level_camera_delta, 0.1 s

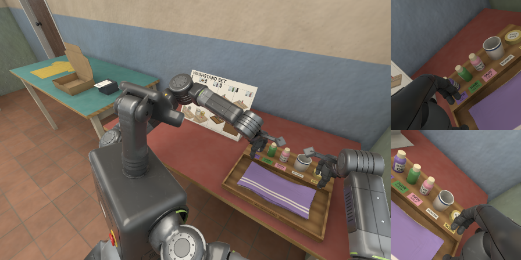R 425 554 392, 0 100 0, 49 0 87, 43, tips 15 18 124, 24 76 126, 6 76 126, -10 40 66, -22 39 59. L 236 555 525, 0 100 0, -65 0 -76, 44, tips 15 -17 124, 24 -77 125, 6 -76 125, -10 -40 66, -21 -39 60. Base. Camera 707, -1 64 77, 100 2 0

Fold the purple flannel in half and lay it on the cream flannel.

done
